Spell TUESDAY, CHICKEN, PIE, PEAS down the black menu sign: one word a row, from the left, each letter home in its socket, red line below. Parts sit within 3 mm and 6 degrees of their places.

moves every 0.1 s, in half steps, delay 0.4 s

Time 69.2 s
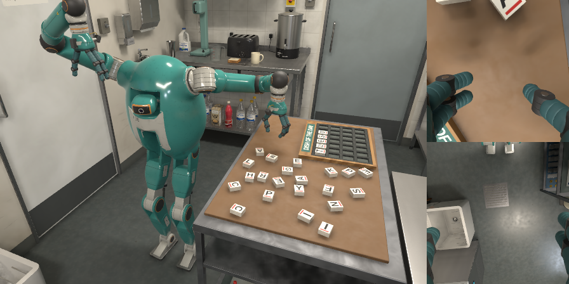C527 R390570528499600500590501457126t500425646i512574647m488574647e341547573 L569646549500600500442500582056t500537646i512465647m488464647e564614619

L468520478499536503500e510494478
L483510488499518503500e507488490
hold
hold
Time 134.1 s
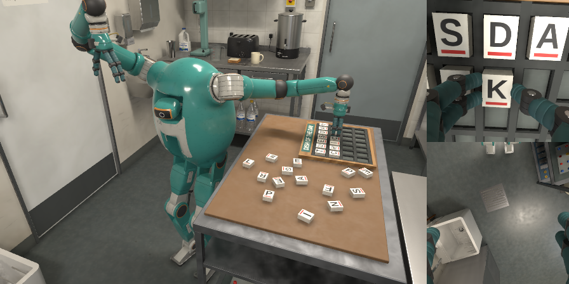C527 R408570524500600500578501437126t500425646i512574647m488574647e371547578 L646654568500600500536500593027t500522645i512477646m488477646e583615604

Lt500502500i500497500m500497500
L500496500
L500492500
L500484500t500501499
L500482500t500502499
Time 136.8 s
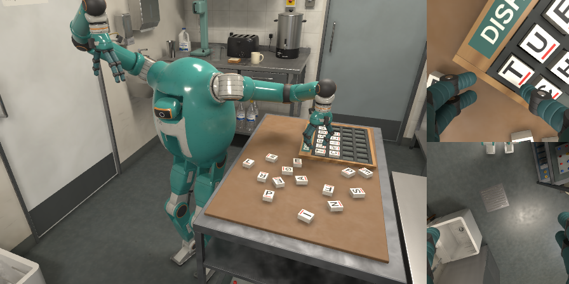C527 R408570524500600501578501437126t500425646i512574647m488574647e371547578 L606646521501600500599499510047t500533646i512469647m488469647e592616588

L481514491
L494504496
L500500500500500500500
hold
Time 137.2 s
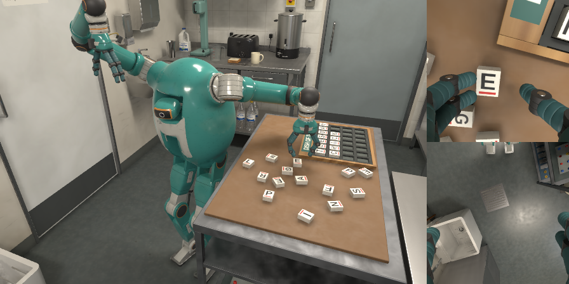C527 R408570524500600500578501437126t500425646i512574647m488574647e371547578 L591651512500600500598500481047t500533646i512469647m488469647e595615583

hold
hold
hold
L501500502
hold
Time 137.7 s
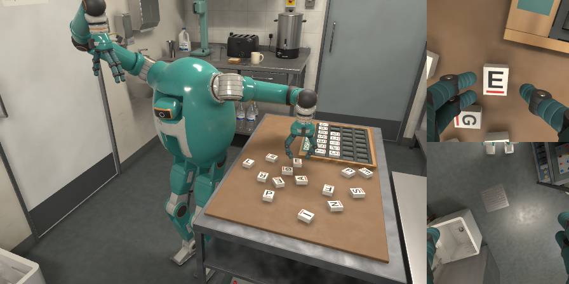C527 R408570524500600500578501437126t500425646i512574647m488574647e371547578 L591652512500600500598500480047t500533646i512469647m488469647e595616583

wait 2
L495520498t500491500i500506500m500506500
L492538497t500489500
L494534496t500494500i500506500m500506500
L497520499t500496500i500506500m500506500
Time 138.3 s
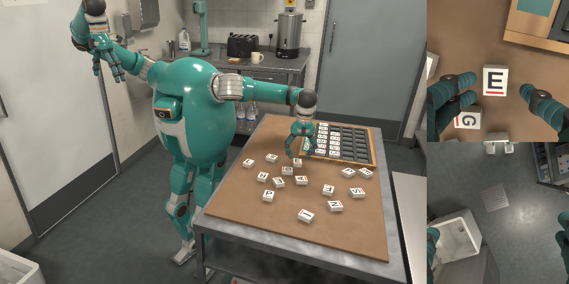C527 R408570524500600500578501437126t500425646i512574647m488574647e371547578 L591652512500600500598500480047t500533646i512469647m488469647e595616583

L500510500t500497499i500503499m500503499
Lt500491497i500506498m500506498
Lt500490497i500507498m500507498
L500500500t500490497
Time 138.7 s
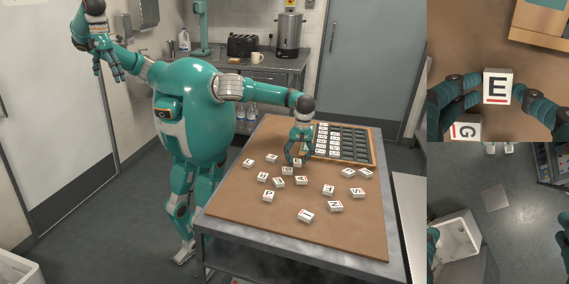C527 R408570524500600500578501437126t500425646i512574647m488574647e371547578 L589658512500600500598500480032t500524646i512475647m488476647e594619584

Lt500490497i500508498m500508498
L500498500
L500490500t500491497i500507498m500507498
L501480502
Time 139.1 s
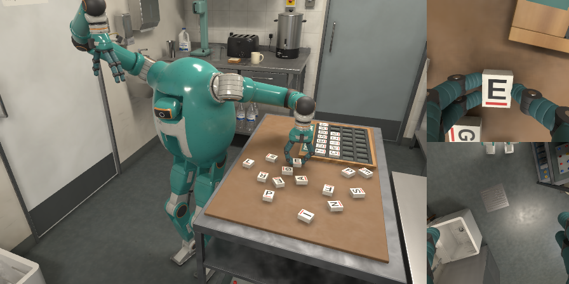C527 R408570524500600500578501437126t500425646i512574647m488574647e371547578 L590658512500600500598500480028t500521645i512477646m488477646e594619584

L511472508500494500500
L523466516500488500500
L543466526500478500500t500492497
L559468537500470500500
L575472551500460500500
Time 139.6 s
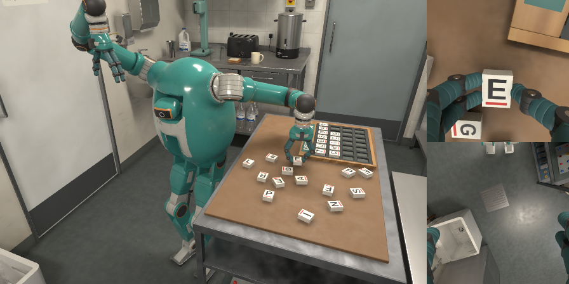C527 R408570524500600500578501437126t500425646i512574647m488574647e371547578 L590655512500600500598500481028t500522645i512477646m488477646e594617584

L586476561500454500500
L594482569502448499500
L597488576502446499500t500490497e480490533
L593494582500444500500e479502530
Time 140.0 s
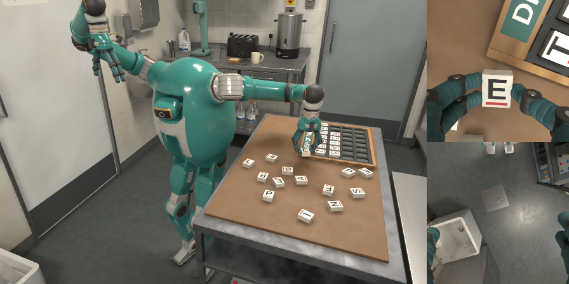C527 R408570524500600500578501437126t500425646i512574647m488574647e371547578 L602648520500600500600500503028t500522645i512477646m488477646e592613591

L587498587500444500500m500508498e480506527
L583500594502444499500e482506524
L579502598502444499500e484506518
L571502601502444499500e487504515
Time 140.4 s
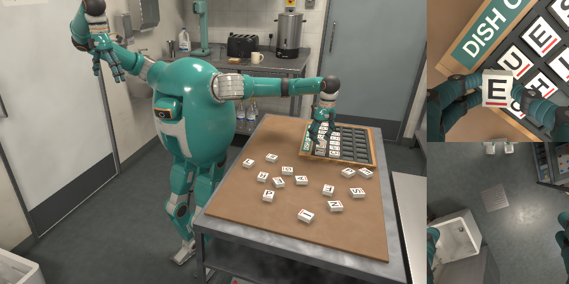C527 R408570524500600501578501437126t500425646i512574647m488574647e371547578 L622645537499600500591501542027t500521645i512477646m488477646e588610599

L567502601502446499500e490502511
L557508595502452499500e493500510
L548516584502458499500e494502507
L536520563501468497500
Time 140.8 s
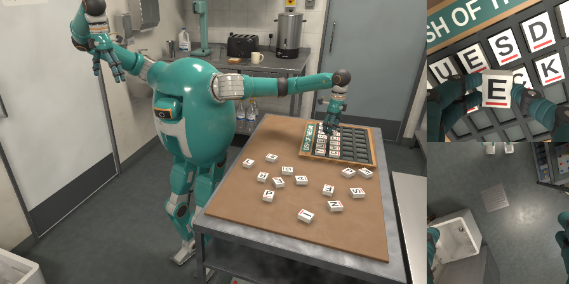C527 R408570524500600500578500437126t500425646i512574647m488574647e371547578 L639645558499600500566501575027t500521645i512477646m488477646e585611603

L525520539501478497500
L511512519
hold
hold
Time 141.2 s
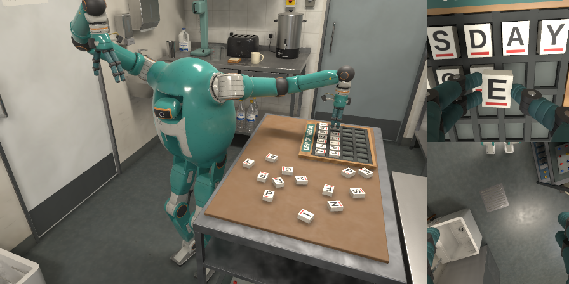C527 R408570524500600500578500437126t500425646i512574647m488574647e371547578 L649647576499600499540501592027t500521645i512477646m488477646e584612604

hold
hold
hold
hold
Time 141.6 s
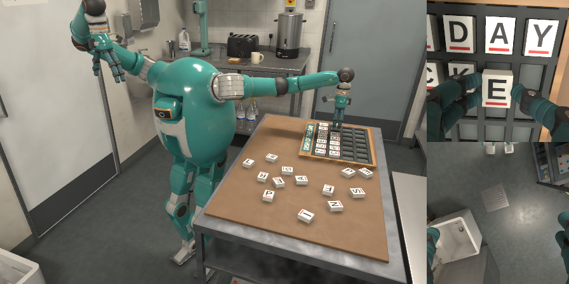C527 R408570524500600500578501437126t500425646i512574647m488574647e371547578 L650649579500600500536500593027t500521645i512477646m488477646e583612605

L499500498
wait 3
L501510502
L501518502
L499520503
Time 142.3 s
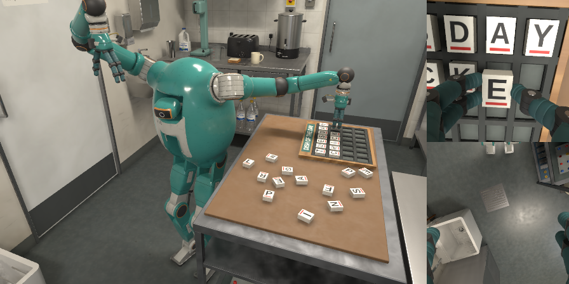C527 R408570524500600500578501437126t500425646i512574647m488574647e371547578 L650649578500600500536500593027t500521645i512477646m488477646e583612605

L500516500
L500514500
L500510500
L500506500
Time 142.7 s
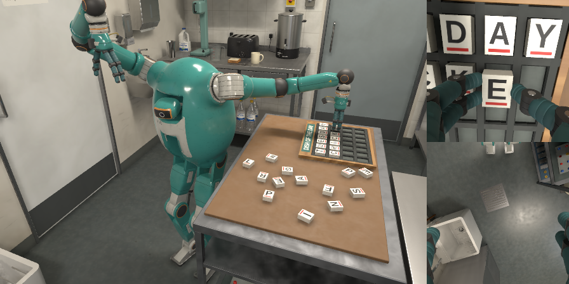C527 R408570524500600500578501437126t500425646i512574647m488574647e371547578 L650652579500600500536500593027t500521645i512477646m488477646e583613605

L500504500
hold
hold
hold
